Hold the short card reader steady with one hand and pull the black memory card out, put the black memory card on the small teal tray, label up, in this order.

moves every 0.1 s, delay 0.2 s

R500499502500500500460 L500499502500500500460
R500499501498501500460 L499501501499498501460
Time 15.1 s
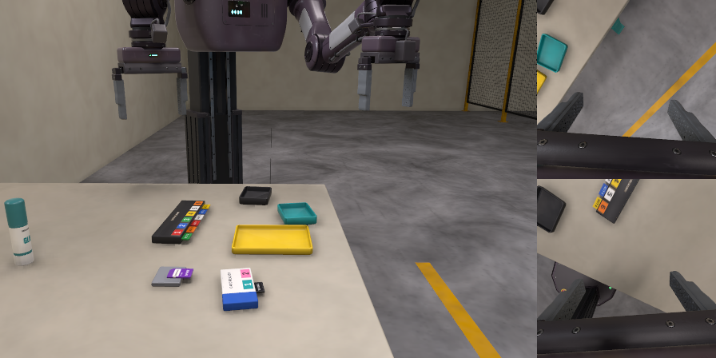C515 R443528467500600500416500446110e379433493 L558523461500600500584500554110e538497545

R500500500495504499460e496502503 L498502501498495502460
R500499502500500500500e503498498 L500499502500500500500
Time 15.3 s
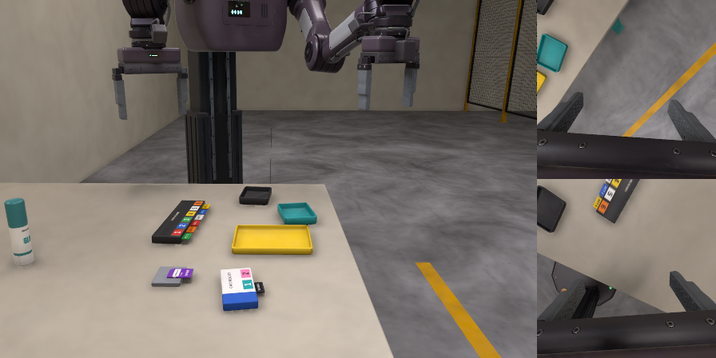C515 R443528467500600500416500446110e379433493 L558523461500600500584500554110e538497545

R500498503502498501460e504496496 L501497502501503499460
R500499501501499500471e503496498 L501499501500501500460
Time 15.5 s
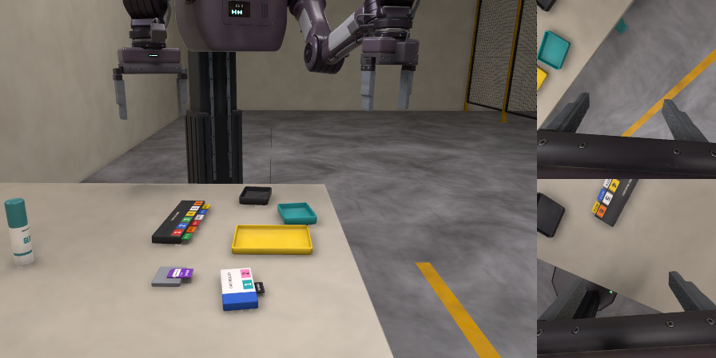C515 R443528467501600497414499449100e378434494 L557524461499600499582502557087e537497545

R500499501e503496499 L501500502500500500466
Re502498499 L500499502
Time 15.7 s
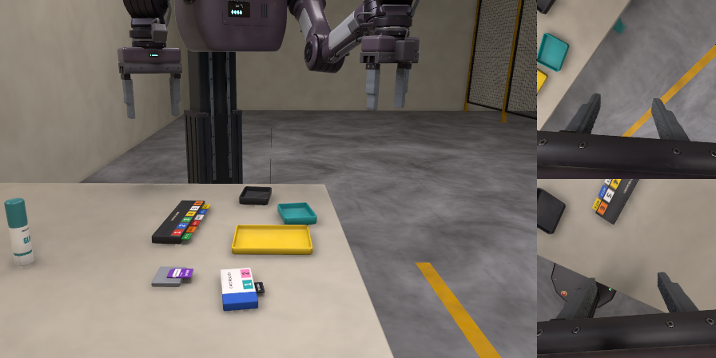C515 R443528467500600499415499447072e378434493 L558523461499600500583501555059e538497545

hold
hold
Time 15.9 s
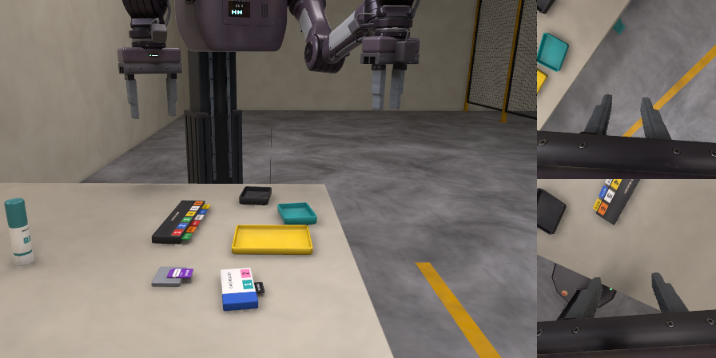C515 R443528467500600499415500447064e378433493 L558523461500600500583500555032e538497545

hold
L501499501
L503497501499500498500
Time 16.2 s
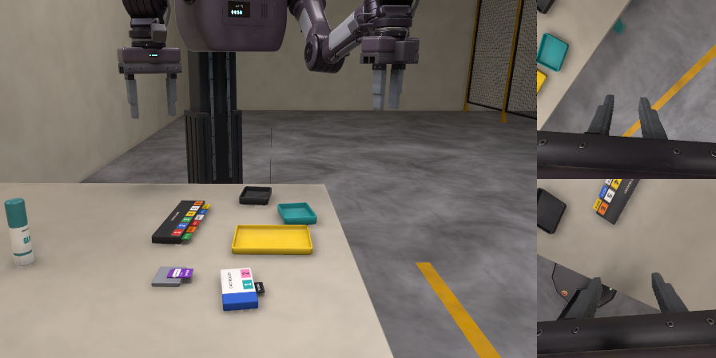C515 R443528467501600499415500447064e378434493 L557523461500600500583500555032e538497545

L506494500499499496500
L509491499499498493500
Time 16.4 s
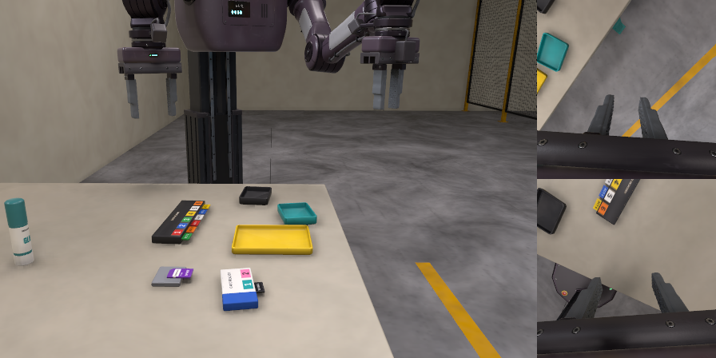C515 R443528467501600499415500447064e378434493 L558523461500600500584500555032e538497545

L512488498498499490500
L515485497497499488500
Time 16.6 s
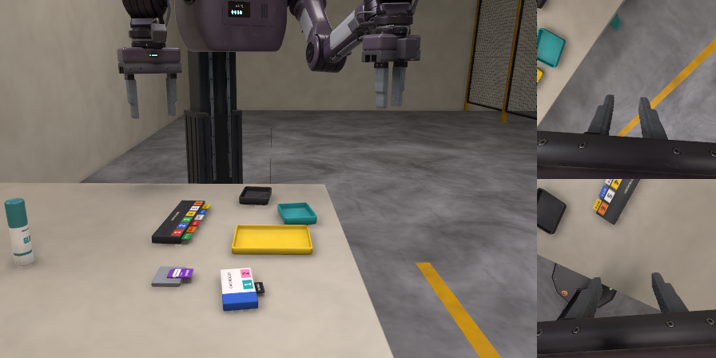C515 R443528467501600499415500447064e378434493 L559522461504600499583497556032e539497545

L517481495496498486500
L518476494495499483500
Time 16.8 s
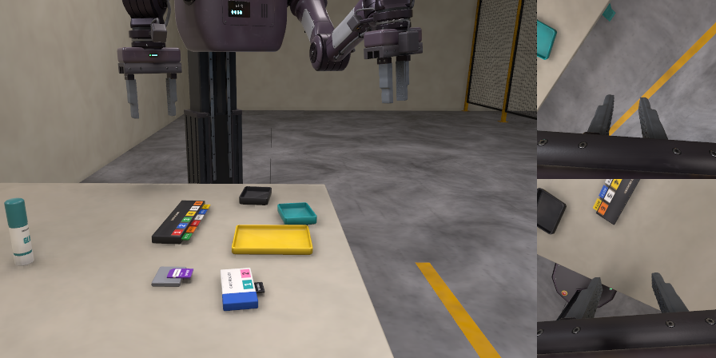C515 R443528467501600499415500447064e378434493 L562519460513599498582491557032e541496545

L518472494494500481500e517489498
L516468493493502480500
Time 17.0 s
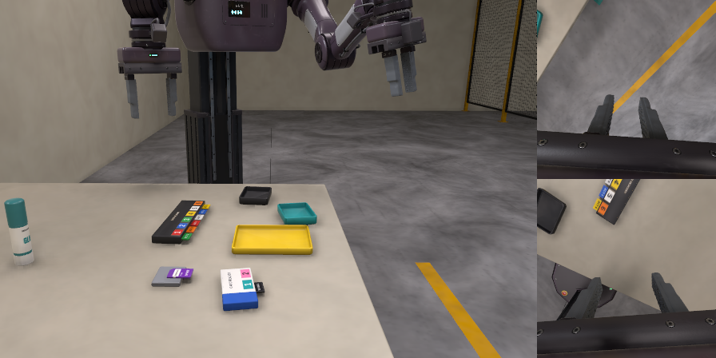C515 R443528467501600499415500447064e378434493 L566514458524597494580483558032e544495545

L513463491492505479500
L507460490493509478500
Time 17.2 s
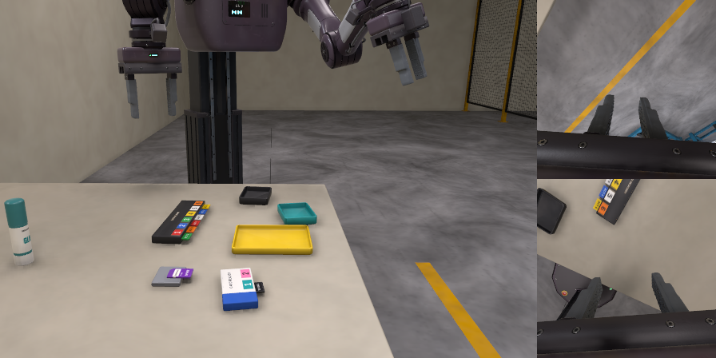C515 R443528467501600499415500447064e378434493 L570508456539592490577474559032e548493545

L500457488493513478500
L491457486494519477500
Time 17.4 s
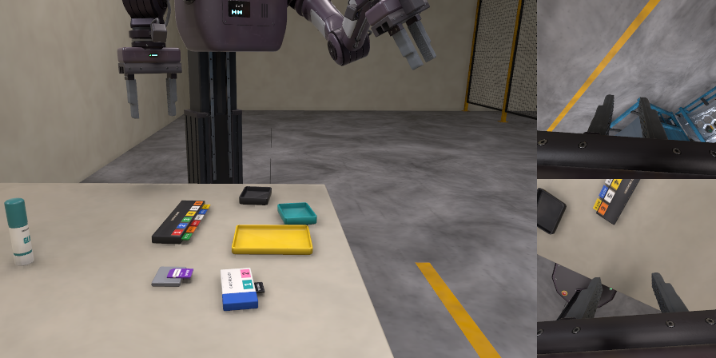C515 R443528467501600499415500447064e378433493 L572499454553583482574465557032e553491545

L482460485497524475500e522482502
L474465484501529473500e523481503
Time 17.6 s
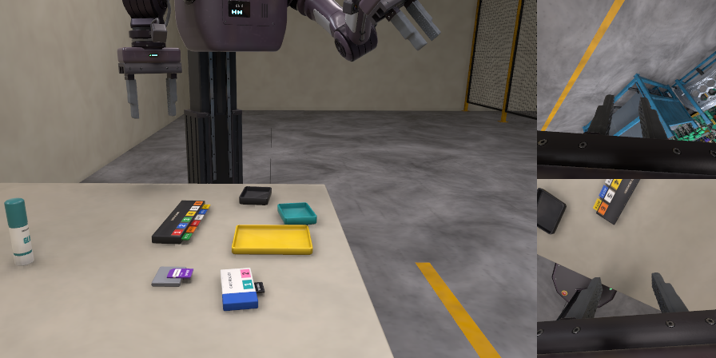C515 R443528467501600499415500447064e378434493 L572490450564572472574455550032e557487545

L468473483505533471500e521480503
L463484482509536469500e520480503
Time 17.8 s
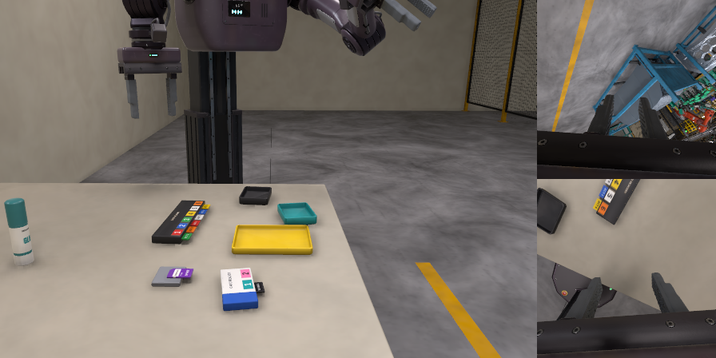C515 R443528467501600499415500447064e378433493 L567481446570558457572440536032e562484545

L460496483513538465500e520479505
L459509484516540463500e519479506
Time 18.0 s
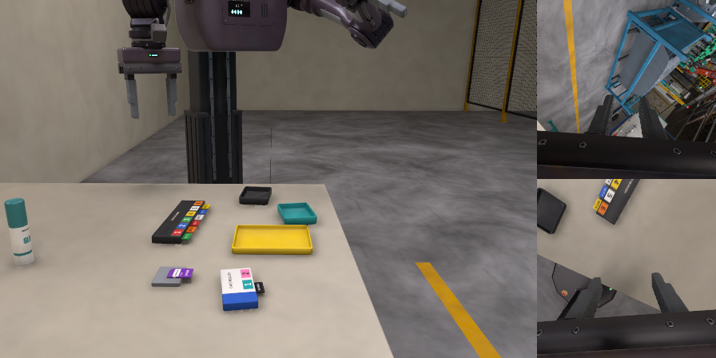C515 R443528467501600499415500447064e378433493 L559476442568544442562423514032e567479546

L460520486518541462500e516479506
L464527489518539462500e515481506
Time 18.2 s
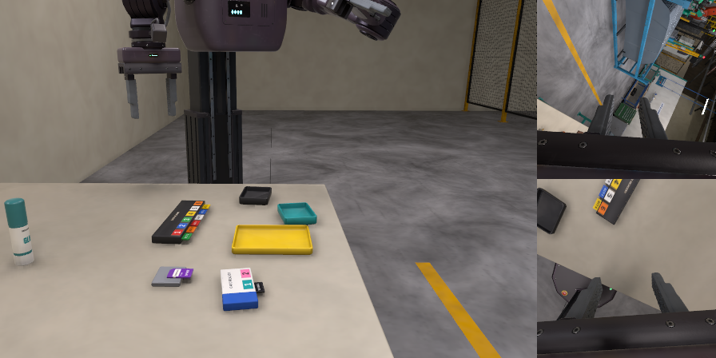C515 R443528467501600499415500447064e378433493 L549477438559533427538408489032e571475547

L469532491517538463500e512484506
L474534494516537465500e509485505
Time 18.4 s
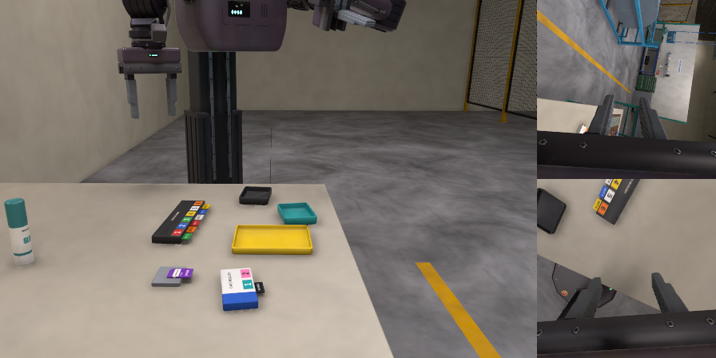C515 R443528467501600499415500447064e378433493 L541482435544529415504405469032e575470549

L478535497515535467500e508487504
L483535501513534468500e506487503
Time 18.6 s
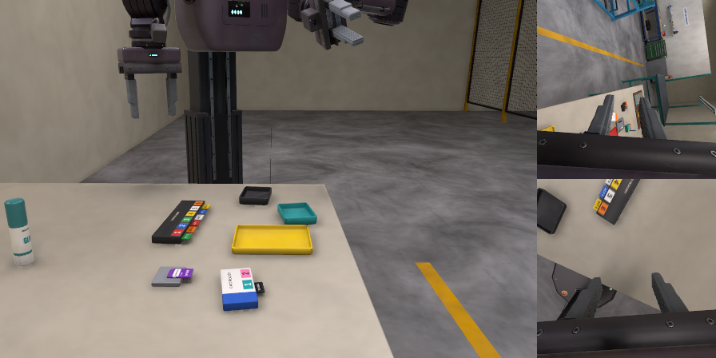C515 R443528467501600499415500447064e378433493 L534490433527531409468414461032e578466550

L486535504511534470500e507487504
L491532507509532473500e505488503
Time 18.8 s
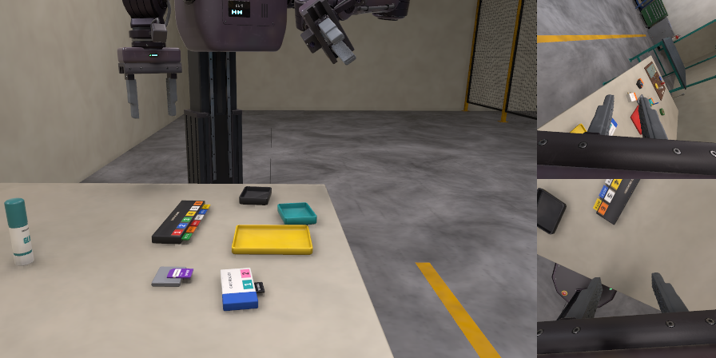C515 R443528467500600499415500447064e378433493 L530498432512536407438430465032e580463551

L494530511507530476500e504490503
L496527514506529478500e504490503
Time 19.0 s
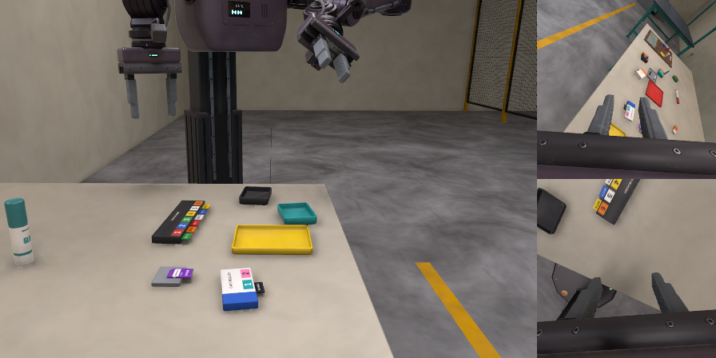C515 R443528467501600499415500447064e378434493 L527506433497542409416449479032e582460552

L499524515505527481500e503489502
L502522515504525483500e502491501
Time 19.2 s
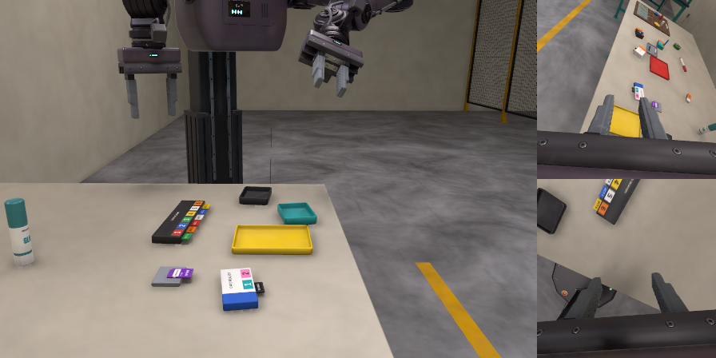C515 R443528467501600499415500447064e378433493 L526513436485549414406466497032e583458553

L502519516503522486500e502494502
L503516516502520488500
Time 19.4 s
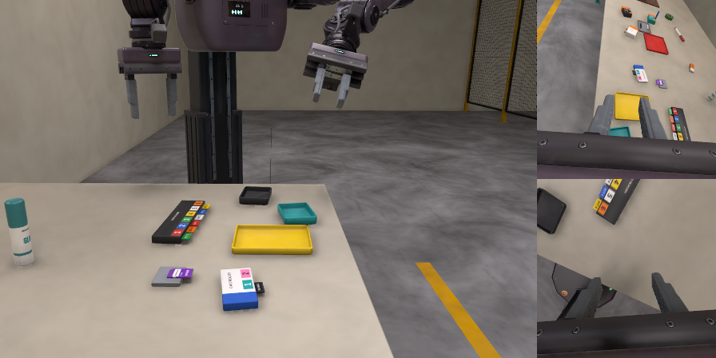C515 R443528467500600499415500447064e378434493 L526518439476554420403480516032e584455554

L504512515501517490500
L504510513501514493500
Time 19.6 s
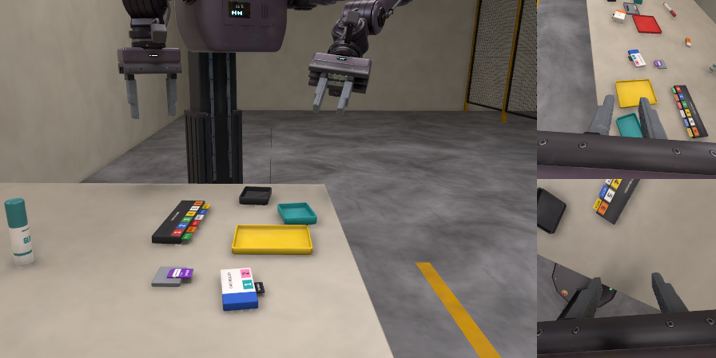C515 R443528467501600499415500447064e378434493 L526522442469559425406489531032e585453554

L503507511501511495500
L503505509501508496500
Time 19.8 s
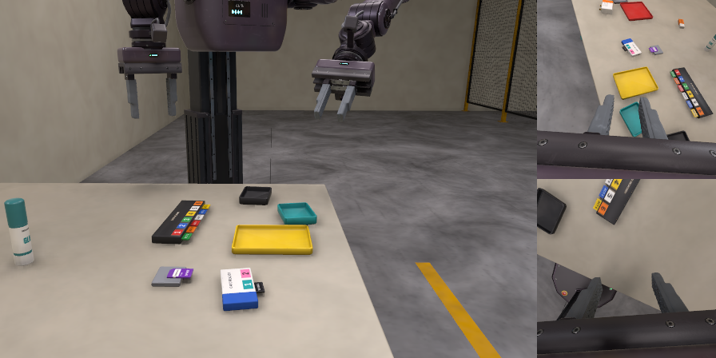C515 R443528467500600499415500447064e378433493 L527525445464562430410496543032e585452555

L502503506500505497500
L501501503500503499500
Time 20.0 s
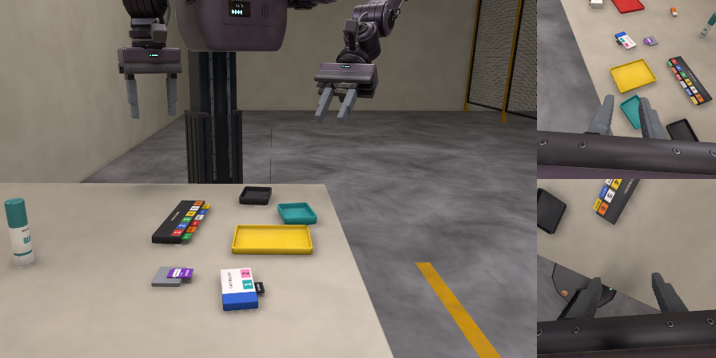C515 R443528467500600499415500447064e378433493 L528527447461563433413499550032e586451556

hold
hold
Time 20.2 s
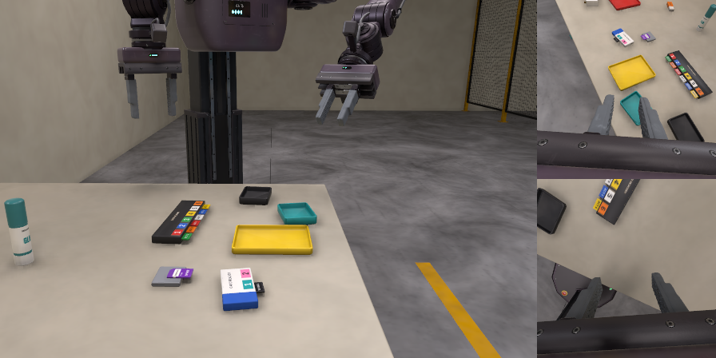C515 R443528467500600499415500447064e378433493 L528528448460564435415500552032e586450556

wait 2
L500499502
L500498503
hold
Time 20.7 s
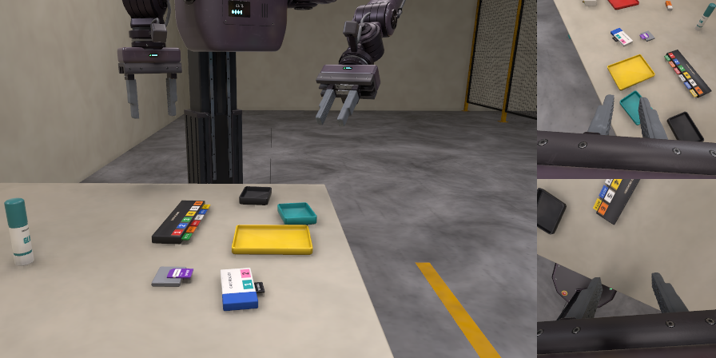C515 R443528467501600499415500447064e378433493 L528528448459564435415500553032e586450556

hold
hold
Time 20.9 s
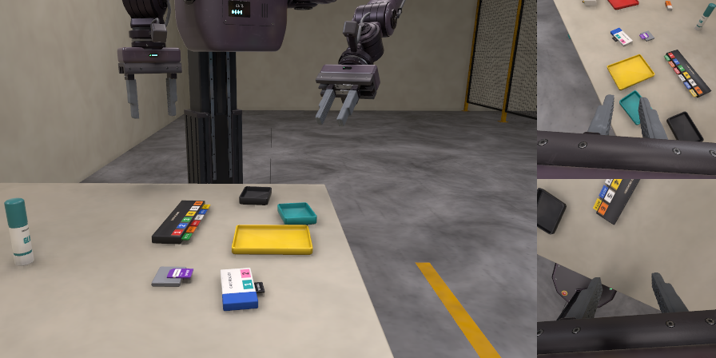C515 R443528467501600499415500447064e378433493 L528528448459564435415500553032e586450556

R500500500497502500500 L500500502
R500500499494505499500e496504503 L500501502
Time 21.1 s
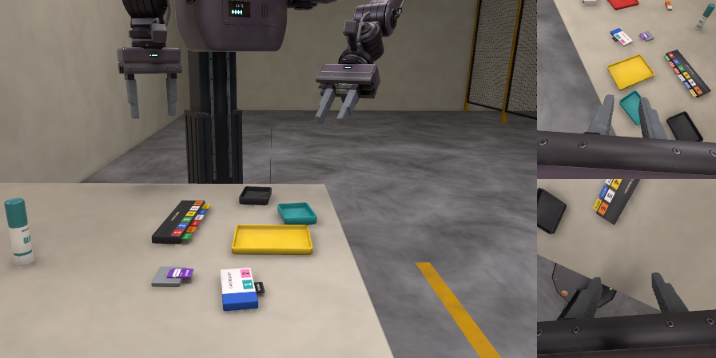C515 R443528467501600499415500447064e378433493 L528527448459564435415500553032e586450556

R501501498489510496500e491508509 L500503502
R502503495484514494500e487507513 L500504502
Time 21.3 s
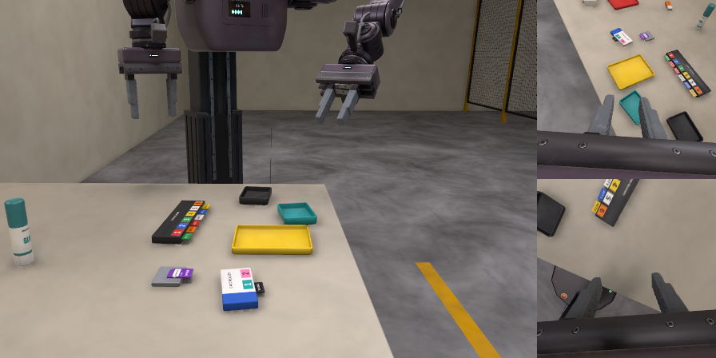C515 R443528466501600496414499449064e378434493 L528528448459564435415500553032e586450556

R504504491481516493500e492505509 L500505502
R506504486480515494500e494518503 L501507501
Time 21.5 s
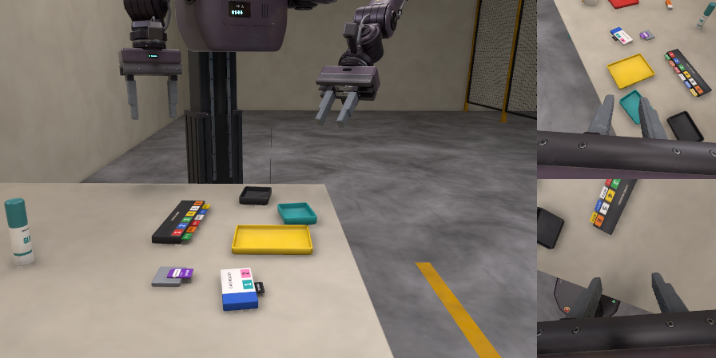C515 R444529465504599486410497457064e375436496 L528529448459564435415500553032e586451556

R508505483486511496500e493555500 L501507501
R509506481492507497500e497581503 L500506501
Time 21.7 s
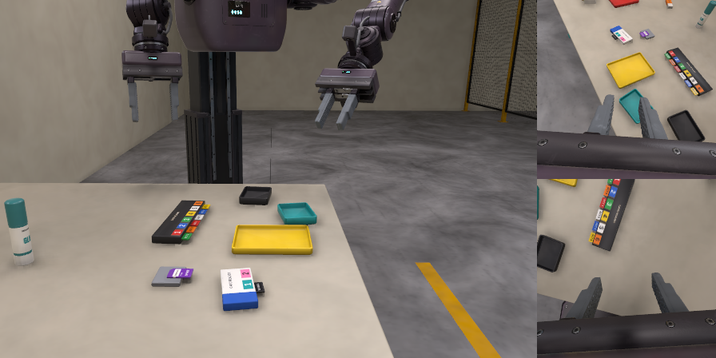C515 R445530462506596471405496469064e373437498 L528530448459564435415500553032e586452556

R509507481495505498500e505572502 L500505500
R509507483495504499500e511548498 L500505501
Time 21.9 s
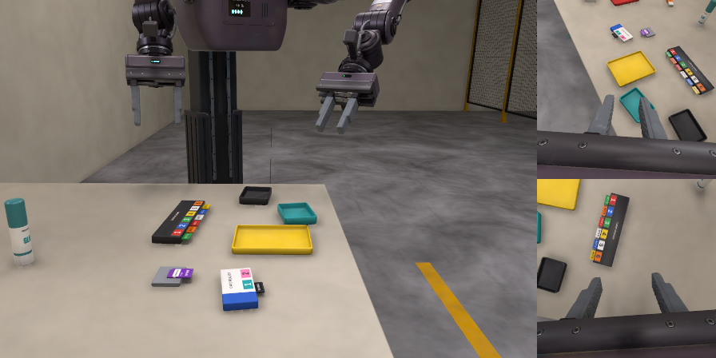C515 R447531458506592462403497476064e372447498 L528532448459564435415500553032e585452555

R515507477495503499500e517536491 L501507502
R520511467e524533485 L501512503
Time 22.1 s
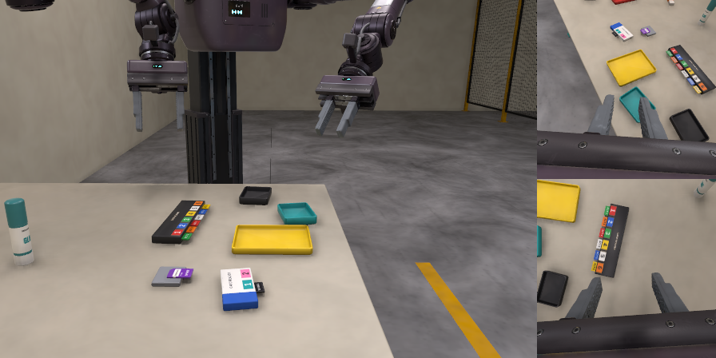C515 R449533453506591459402498480064e373463499 L528533448459564435415500553032e585453555

R524512460e528527481 L501515502
R525513459499501499500e529517480 L500516500
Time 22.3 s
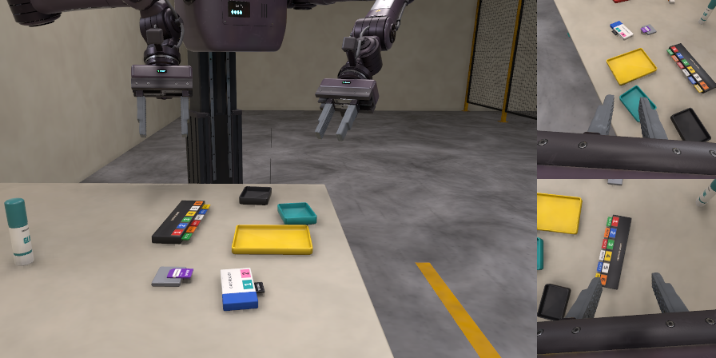C515 R453535447506590456402498482064e376470497 L528535448459564435415500553032e585454555

R525513459498501499500e529514482 L500516501
R524513459e530518485 L499516502
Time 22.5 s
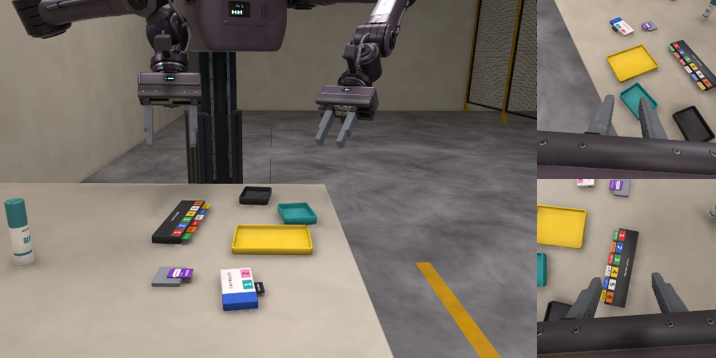C515 R458538438506590456402498482064e382476493 L528539448459564435415500553032e584456554

R524513460498501499500e533519487 L500515502
R524514460e534517488 L500516502
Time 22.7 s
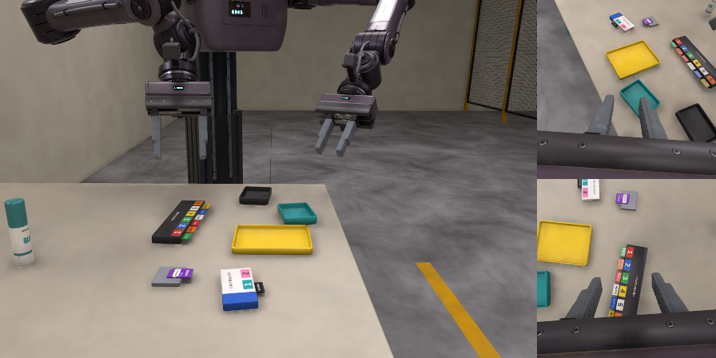C515 R464541428506589455402498483064e389479489 L528543448459564435415500553032e583459554

R524514459498501499500e535516490 L501513501
R524515459498501499500 L500513502
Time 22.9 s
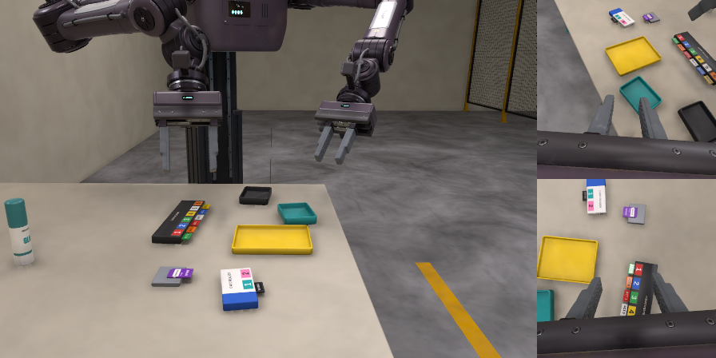C515 R469545419506589454401498484064e396483486 L528546448459564435415500553032e582461553

R523515460498501499500 L501511502
R523515460498501499500 L500509502
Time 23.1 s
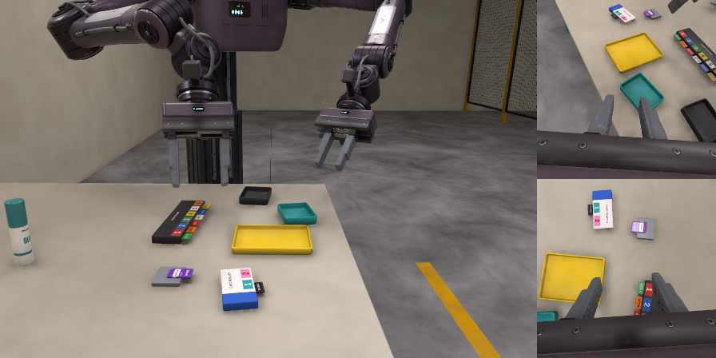C515 R475548409506588453401498484064e403486483 L528550448459564435415500553032e582463553

R522514461498501499500 L500506501
R521513463 L500505501
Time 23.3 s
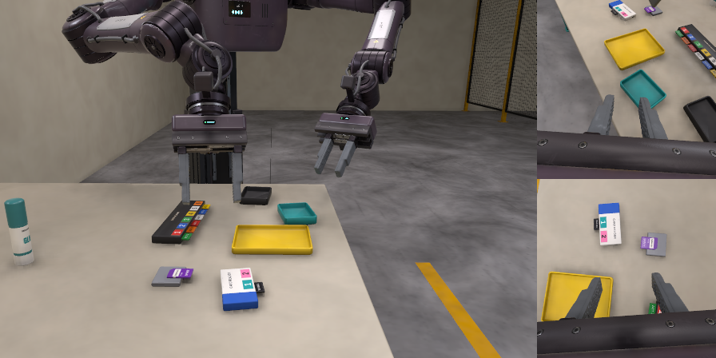C515 R480552400506588452401499485064e412488481 L528552448459564435415500553032e581465552

R517510471498501499500 L500504502
R511507482 L500502502
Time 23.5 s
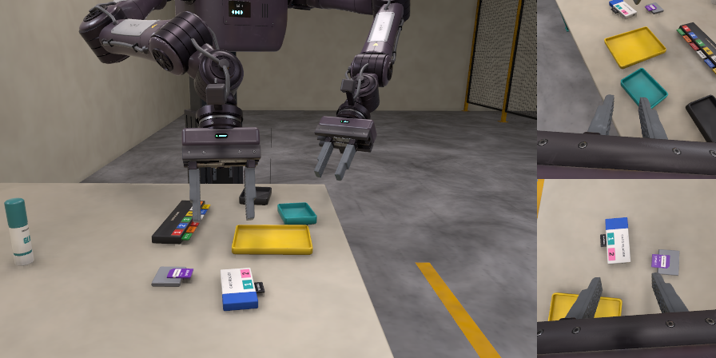C515 R485555391506587452401499485064e421488478 L528554448459564435415500553032e580466552

R504503491
hold
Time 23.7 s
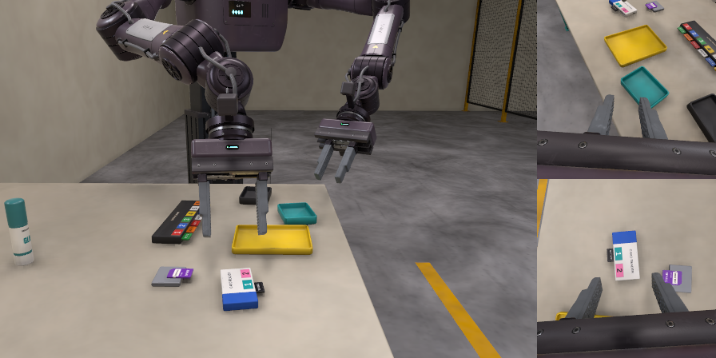C515 R489558385506587451401499486064e430486476 L528555448459564435415500553032e580467552

hold
hold
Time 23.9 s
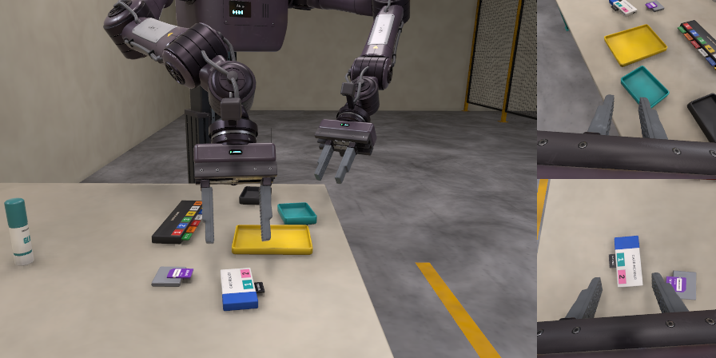C515 R490558383506587451401499486064e434485476 L528555448459564435415500553032e580467552

hold
hold
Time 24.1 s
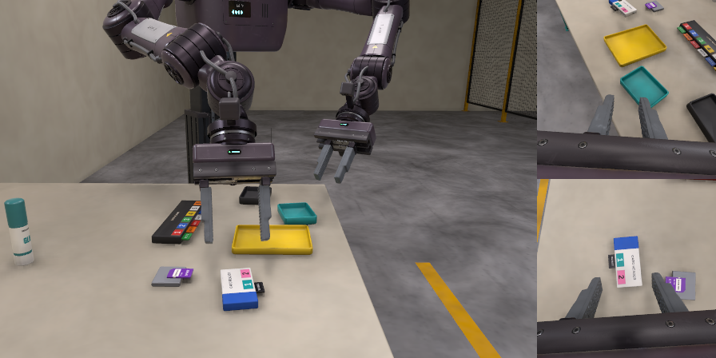C515 R489558383506587451401499486064e434486476 L528555448459564435415500553032e580467552

hold
R501498504
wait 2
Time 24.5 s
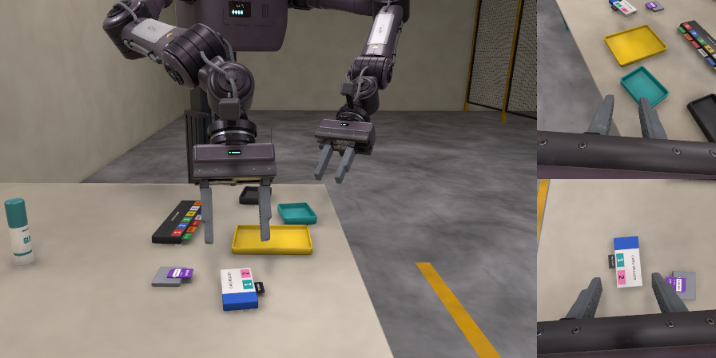C515 R489558383506587450401499486064e433486476 L528555448459564435415500553032e580467552

hold
R498504502
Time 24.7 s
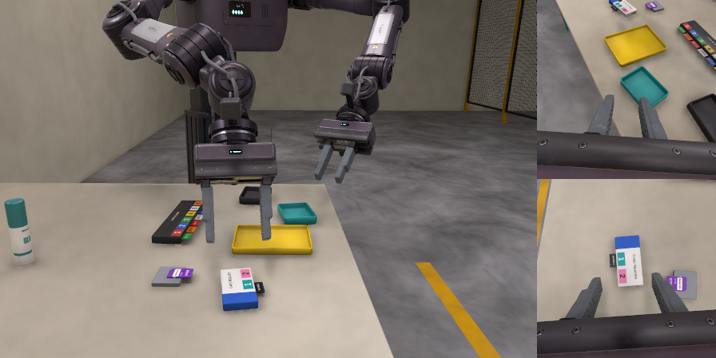C515 R490558384506587450401499486064e433486476 L528555448459564435415500553032e580467552

R497511502500500499500
R497518501
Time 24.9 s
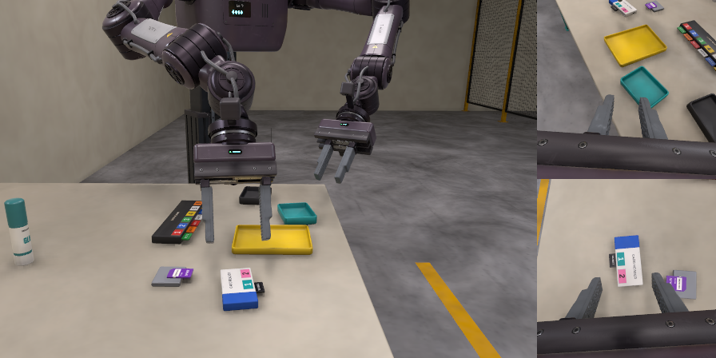C515 R490558384506587450401499486064e433486476 L528555448459564435415500553032e580467552

R497521501
R498518502
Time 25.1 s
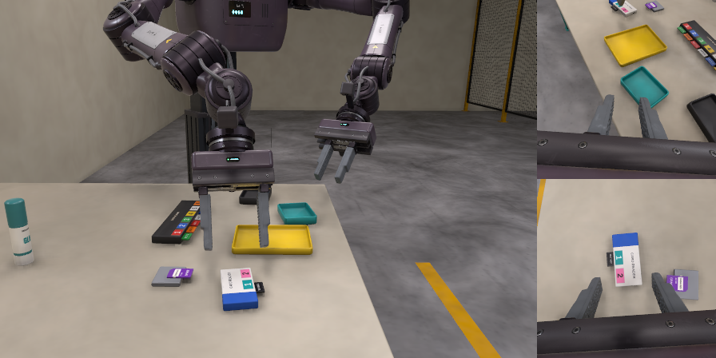C515 R489562384507587451401500486064e433487477 L528555448459564435415500553032e580467552

R500512502
R500505502
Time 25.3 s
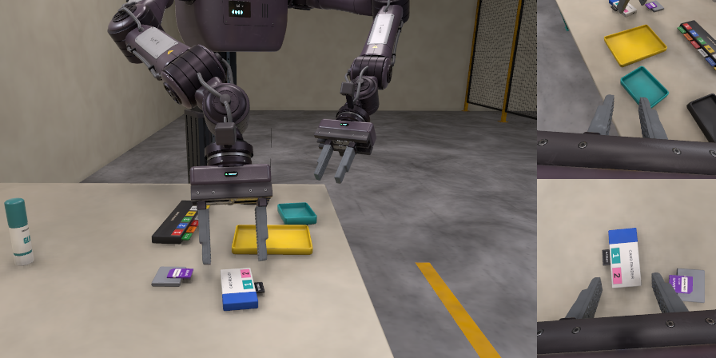C515 R488567383507587451401500486064e435487477 L528555448459564435415500553032e580467552

hold
hold
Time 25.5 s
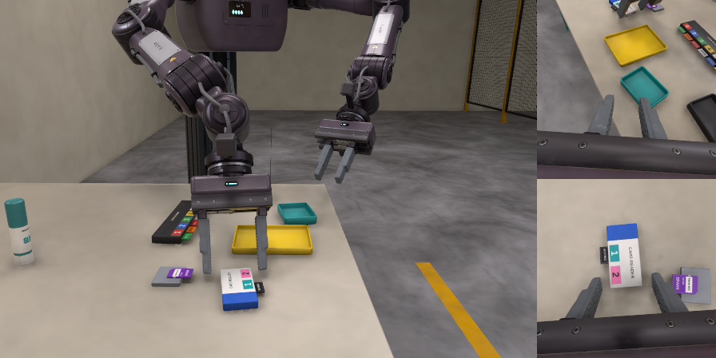C515 R488570383507587451401500486064e437488478 L528555448459564435415500553032e580467552

R500498503500500500467
hold
hold
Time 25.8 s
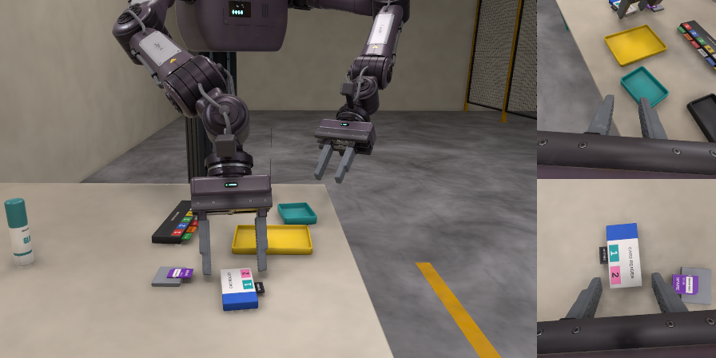C515 R488570383507587451401500486064e437488478 L528555448459564435415500553032e580467552

hold
hold
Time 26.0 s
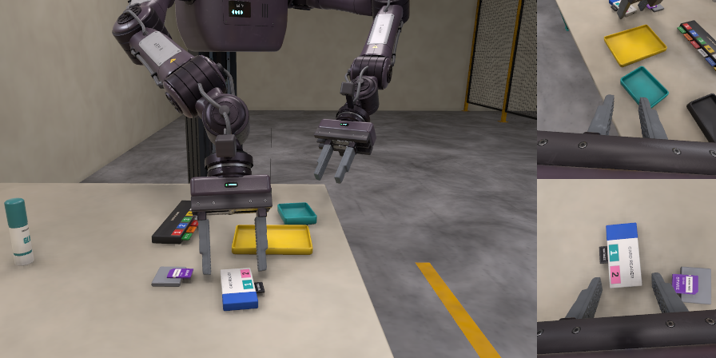C515 R488570383507587451401500486060e437488478 L528555448459564435415500553032e580467552

hold
hold
